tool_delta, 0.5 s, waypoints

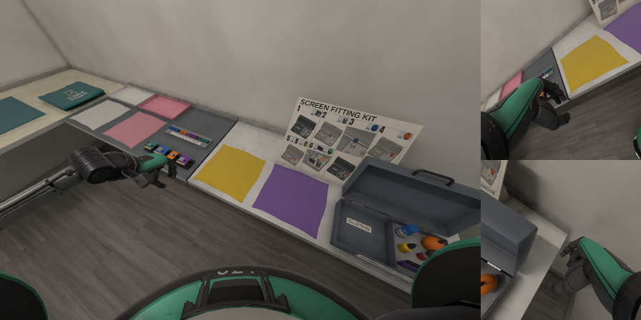R 764 452 152, -20 98 -3, 38 10 92, 40, tips 15 9 124, 15 85 125, 6 44 74, -10 40 66, -22 40 59. L -244 451 292, 1 100 0, -38 0 -92, 27, tips 16 -26 125, 24 -67 125, 7 -68 126, -10 -41 66, -21 -40 59. Base. Camera 604, 0 77 64, 100 0 0

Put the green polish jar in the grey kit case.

R501500500500500500501t500500501i500500500m500500500r500500500l501500499 L499500500500500500501t500500500i500500500m500500500r500500500l500500500 B479427566
